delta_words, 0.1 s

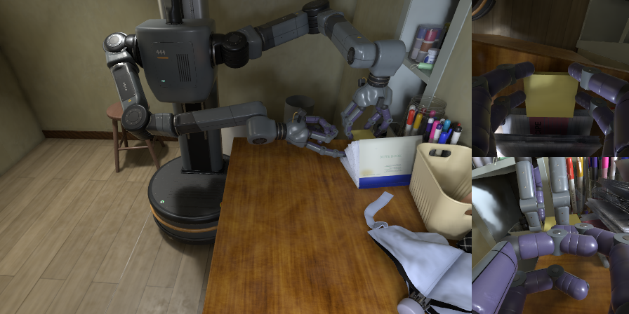R 322 507 829, 99 9 12, 10 20 -98, 0, tips 22 31 124, 22 9 152, -22 88 176, -22 26 117. L 418 514 840, -1 100 9, 100 0 9, 42, tips 22 31 174, 22 -30 174, -22 -44 175, -22 46 176. Camera 571, -2 59 81, 100 3 0

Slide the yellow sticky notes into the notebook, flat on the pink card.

R down 2 tipaway 0t500503498i500489492m500494504r500500500 L right 1 down 6 near 22 tipaway 0 close 1t500500500i500500500m500511499r500488498
